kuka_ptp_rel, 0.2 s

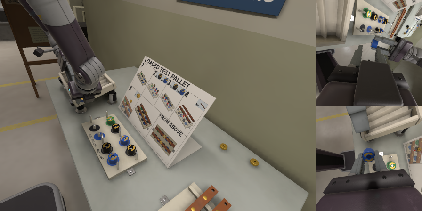R joints 7 41 27 92 60 46 29, 448 -100 151, -1 63 -78, 100 1 -1, 32. L joints -8 21 58 74 74 47 -48, 444 -24 184, 4 -72 -69, 11 -69 72, 40. Torso joints 853. Base. Camera 343 -669 514, 54 62 -57, 80 -59 11

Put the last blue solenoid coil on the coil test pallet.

R: PTP_REL {A1 -0.99, A2 -0.06, A3 -1.70, A4 0.78, A5 -7.54, A6 -7.41, A7 6.98}
R: GRIP(0.9)
L: PTP_REL {A1 6.00, A2 -2.35, A3 0.41, A4 4.69, A5 0.95, A6 -3.02, A7 6.45}
